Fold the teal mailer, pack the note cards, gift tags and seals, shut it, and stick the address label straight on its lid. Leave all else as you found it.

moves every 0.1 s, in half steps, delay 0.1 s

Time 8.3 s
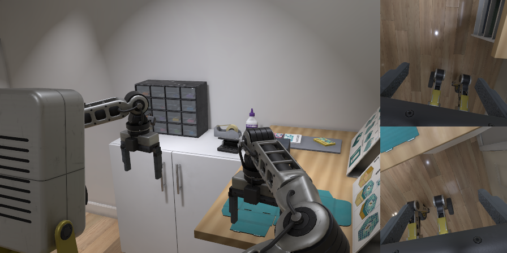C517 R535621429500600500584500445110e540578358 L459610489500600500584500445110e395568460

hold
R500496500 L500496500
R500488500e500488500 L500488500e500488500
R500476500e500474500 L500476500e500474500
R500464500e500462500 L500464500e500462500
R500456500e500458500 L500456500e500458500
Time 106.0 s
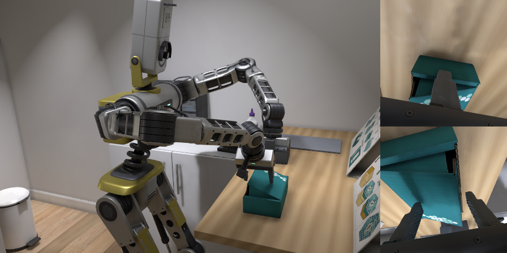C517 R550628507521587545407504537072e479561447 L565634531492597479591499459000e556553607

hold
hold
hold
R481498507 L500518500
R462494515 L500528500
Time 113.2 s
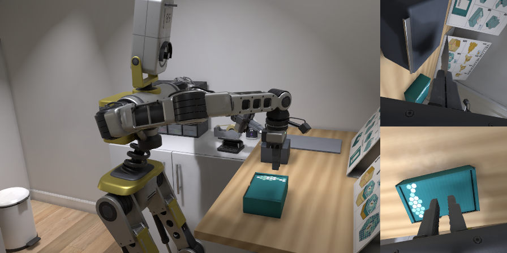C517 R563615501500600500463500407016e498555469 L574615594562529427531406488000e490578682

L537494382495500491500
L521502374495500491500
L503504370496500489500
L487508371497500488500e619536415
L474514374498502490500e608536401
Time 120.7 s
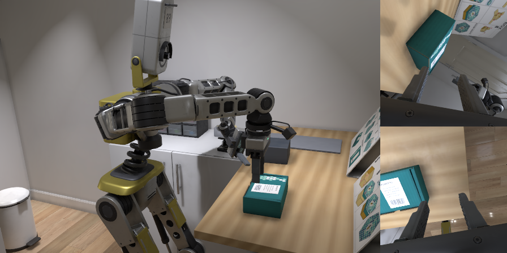C517 R543608471500600500463500407051e475552447 L550624543529522407532406488050e538579659

done
